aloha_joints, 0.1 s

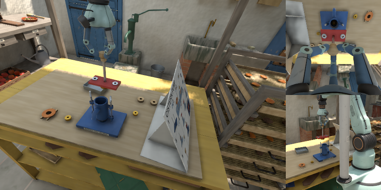R joints -2 19 85 0 72 -59, 513 14 345, -1 0 -100, 50 87 -1, 23, tips 0 -20 144, 16 9 144, -17 10 145. Torso joints 314. Base. Camera 85 -206 547, 77 10 -63, 21 -97 11
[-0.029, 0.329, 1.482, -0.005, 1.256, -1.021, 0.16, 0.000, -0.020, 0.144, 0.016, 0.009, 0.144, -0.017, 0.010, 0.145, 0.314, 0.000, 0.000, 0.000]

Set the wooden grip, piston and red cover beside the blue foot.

[-0.024, 0.417, 1.436, -0.005, 1.208, -1.026, 0.06, 0.000, 0.007, 0.128, -0.018, -0.009, 0.116, 0.017, -0.011, 0.116, 0.314, 0.000, 0.000, 0.000]
